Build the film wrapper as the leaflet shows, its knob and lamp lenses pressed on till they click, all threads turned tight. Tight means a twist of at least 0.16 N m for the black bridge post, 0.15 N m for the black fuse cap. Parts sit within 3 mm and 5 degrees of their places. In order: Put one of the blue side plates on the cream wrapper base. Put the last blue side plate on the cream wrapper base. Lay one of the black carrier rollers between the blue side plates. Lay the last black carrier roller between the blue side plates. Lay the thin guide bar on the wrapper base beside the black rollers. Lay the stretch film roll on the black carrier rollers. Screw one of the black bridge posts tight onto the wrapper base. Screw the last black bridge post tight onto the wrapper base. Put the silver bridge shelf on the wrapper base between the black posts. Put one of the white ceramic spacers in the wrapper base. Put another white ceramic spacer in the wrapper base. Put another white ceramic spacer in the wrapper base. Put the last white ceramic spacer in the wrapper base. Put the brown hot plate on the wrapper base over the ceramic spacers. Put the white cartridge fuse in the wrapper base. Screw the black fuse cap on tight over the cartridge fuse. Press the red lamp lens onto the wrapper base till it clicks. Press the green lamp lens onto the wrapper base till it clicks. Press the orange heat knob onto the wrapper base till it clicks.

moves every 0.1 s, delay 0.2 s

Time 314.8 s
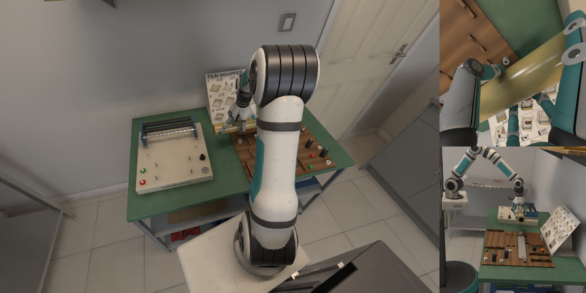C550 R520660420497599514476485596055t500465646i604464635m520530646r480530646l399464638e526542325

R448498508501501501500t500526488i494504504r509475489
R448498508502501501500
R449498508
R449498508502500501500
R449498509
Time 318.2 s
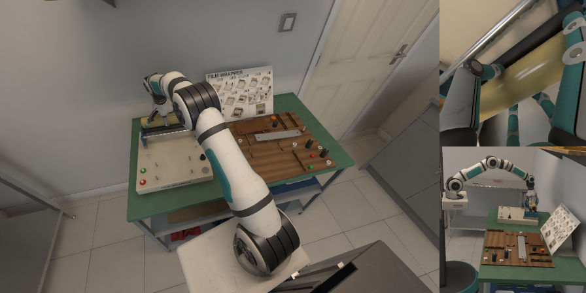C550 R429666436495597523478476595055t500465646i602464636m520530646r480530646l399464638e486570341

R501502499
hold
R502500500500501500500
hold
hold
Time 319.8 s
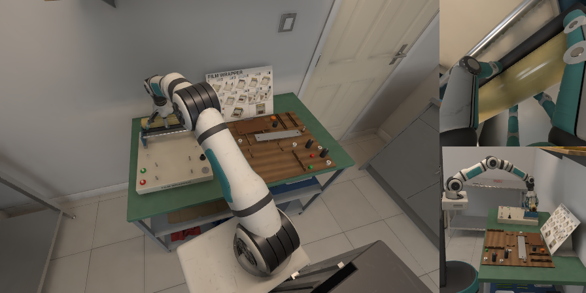C550 R428667435494597523479476595067t500459646i603463635m524534647r476534647l398464637e486571341

Ri506502496m500499500r501499500l496499497
Ri507501494
Ri506500495
Ri504500496
hold
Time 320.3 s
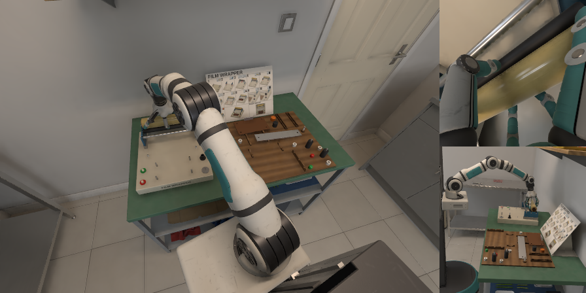C550 R428667435495597524478476595072t500456646i613464629m526536647r474536647l387463629e486571341

R502497499i498499502
R503489497i497499503
R503479495
R504473493
R506471493499500500500
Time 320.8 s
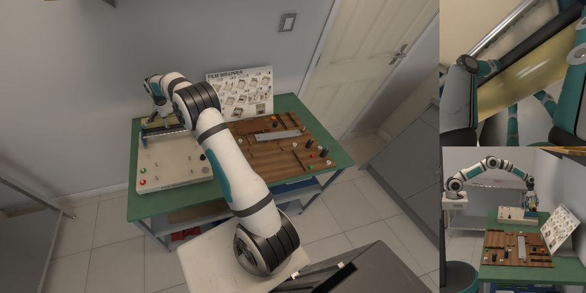C550 R429666435495597524479476595072t500456646i615463627m526536647r474536647l387463629e486570341

R513473496497500499500i499500501
R520477498495500499500
R522486499495500499500
R521494499496500499500
R513499499
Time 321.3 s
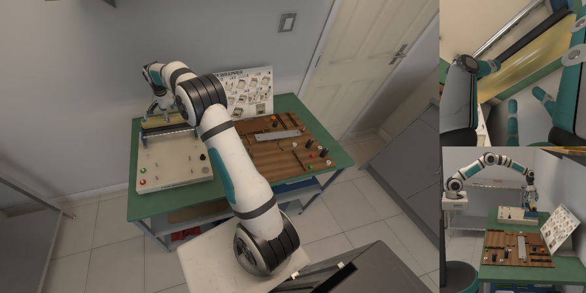C550 R433652433495598520479479595072t500456646i613463629m526536647r474535647l387463629e490563338

hold
hold
hold
Rt500497501i499500501m501502501r499502501l501501501
Rt500486504i492502506m508511503r492511503l507503506
Rt500473504i483506512m517524503r483524503l517505512
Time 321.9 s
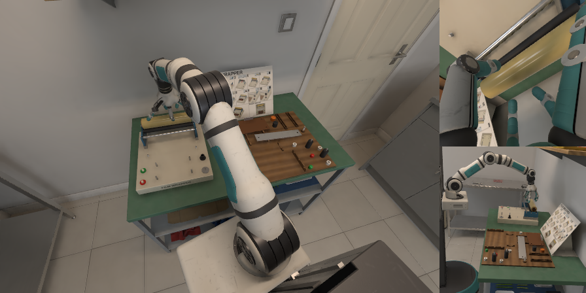C550 R439651432496599517478483596072t500456646i613463629m526536647r474535647l387463629e492562338

Rt500462499i477508514m522531499r479528500l523507514
Rt500469497i481506511m519526497r481527497l520506511
Ri488504506
Rt500492498
Rm502502499r498502499
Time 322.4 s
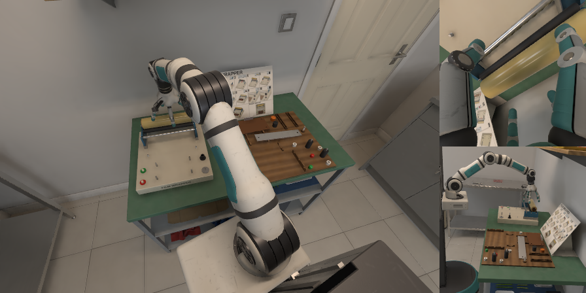C550 R439651432496599517478483596147t500417649i591471644m548566649r453565649l409470644e492562338

Rt500499499
R509499499500498500500t500508500i496501501m498498500r501497500l504502501
R524499496500496499500t500512500i493502501m496495500r504495500l507503501
R538498494499493499500t500511500i490503500m494492500r505493500l510503500
R547498492499491499500t500508499i489503499m494492499r506492499l510503499
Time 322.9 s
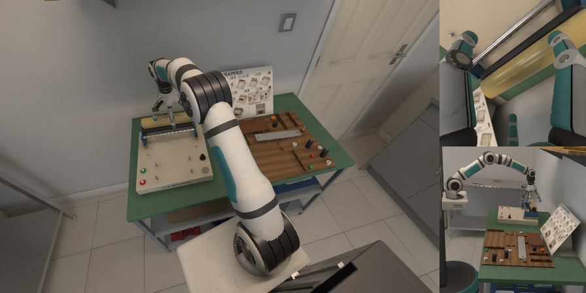C550 R440651432496599517477483596158t500412647i585472646m552572647r448572647l415472646e493562338

R551499492499491498500t500506499i490503499m494492499r506492499l510503499
R552499492499491498500t500505500i491503500m494492500r506492500l509503500
R552499492499490498500t500504500i491503500m494492500r506492500l510503500
R552499491499490498500t500505500i490504500m494491500r506491500l510503500
R552498491499490498500t500506500i489504500m493491500r507491500l511504500
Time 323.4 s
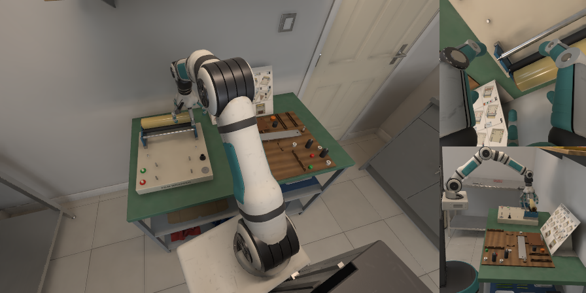C550 R463651429496599515462485591130t500427646i569477646m543559647r457559647l431478646e504552333

R552498492499490498500t500508500i489504500m493490500r507491500l511504500
R552499492499490498500t500508500i489504500m493490500r507490500l511504500
R551500491499491498500t500508500i489503500m493490500r507490500l511503500
R551499491499491498500t500508500i489503500m493491500r507490500l511503500
R552499491499490498500t500508500i489503500m493491500r507491500l511503500
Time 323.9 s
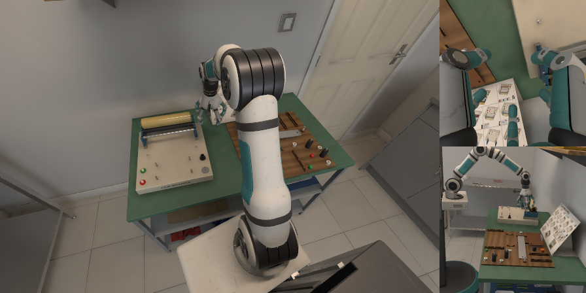C550 R490651425497599513445488583101t500437646i553483646m533545647r467546647l447483647e515545328

R552499492499490498500t500509500i489504500m493491500r507491500l511504500
R551499492499490499500t500510500i489504500m493490500r507490500l511504500
R551499491499491499500t500511500i489504500m493490500r507490500l511504500
R551499491499491498500t500511500i490503500m497495500r504494500l507502500
R551499491499490498500t500511500i495502500m497496500r503496500l505502500
